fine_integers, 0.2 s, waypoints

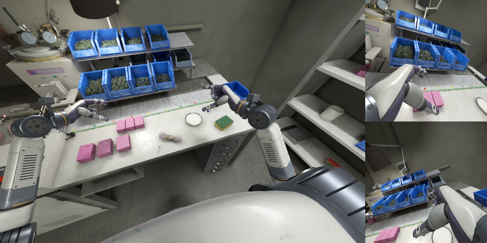R 488 -249 1000, 50 76 -41, 86 -39 34, 65, tips 15 -8 124, 15 101 125, 6 44 75, -10 40 66, -21 39 59. L 617 192 936, 12 -80 -59, -99 -9 -7, 90, tips 15 6 125, 24 -100 125, 6 -99 125, -10 -40 66, -21 -39 60. Base. Camera 123 -24 1331, 62 -20 -76, -31 -95 0
48807,-24901,99990,-18589,-15055,-14804,6537,1517,-805,12425,1496,10106,12514,603,4358,7479,-969,3980,6587,-2113,3943,5913,61731,19154,93621,17377,-16438,9512,9033,1519,586,12456,2412,-9958,12531,580,-9935,12526,-1010,-3962,6631,-2121,-3870,5985,0,0,0

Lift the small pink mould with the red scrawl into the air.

53701,-13307,92456,-17203,-17349,-10470,6556,1508,-781,12448,1496,10058,12539,614,4355,7465,-976,3980,6675,-2094,3952,5917,63640,19358,87515,19509,-19549,5114,9027,1511,611,12412,2325,-9951,12530,583,-9915,12527,-1022,-3986,6673,-2084,-3846,5983,-43,28,5
